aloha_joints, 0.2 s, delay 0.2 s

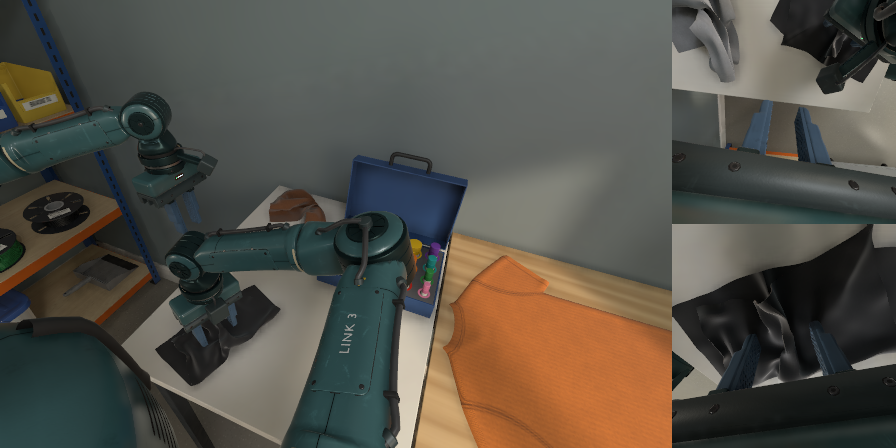R joints 93 -3 -110 95 91 -70 31, 345 88 18, 0 0 -100, 92 -40 1, 54. L joints 87 47 -73 105 95 -101 -37, 444 191 185, 0 -9 -100, -99 11 -1, 26. Torso joints 364. Base. Camera 78 -235 605, 73 24 -64, 35 -93 5
[1.526, 0.827, -1.277, 1.838, 1.661, -1.759, -0.653, 0.24, 1.626, -0.053, -1.918, 1.653, 1.594, -1.221, 0.534, 0.49, 0.364, 0.000, 0.000, 0.000]

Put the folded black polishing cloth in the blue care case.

[1.526, 0.827, -1.277, 1.839, 1.661, -1.759, -0.653, 0.24, 1.622, -0.054, -1.920, 1.651, 1.591, -1.219, 0.534, 0.51, 0.364, 0.000, 0.000, 0.000]
